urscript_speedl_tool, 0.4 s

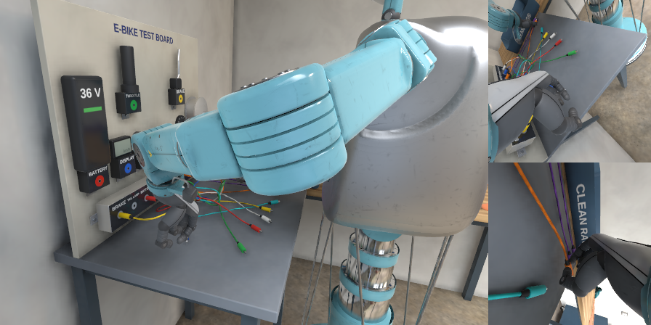R 155 404 947, 59 80 -8, 14 0 99, 1, tips 18 35 107, 18 58 108, 7 44 68. L -132 339 489, -26 94 -22, -40 -31 -86, 11, tips 18 -28 107, 17 -66 108, 6 -43 74. Base. Camera 429, 1 30 95, 100 -4 0

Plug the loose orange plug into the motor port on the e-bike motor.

speedl(in_tool([-0.017, 0.026, -0.032, -0.43, -0.01, -0.54]), a=5) # right
rq_move(255) # right
set_thumb([-0.003, -0.015, 0.009]) # right
set_index([-0.004, 0.011, 0.009]) # right
set_middle([0.000, 0.000, -0.007]) # right
speedl(in_tool([0.000, 0.000, 0.000, 0.00, 0.00, 0.00]), a=5) # left
rq_move(224) # left
set_thumb([0.000, 0.000, 0.000]) # left
set_index([0.000, 0.000, 0.000]) # left
set_middle([0.000, 0.000, 0.000]) # left
set_base([0.000, 0.000, 0.000])
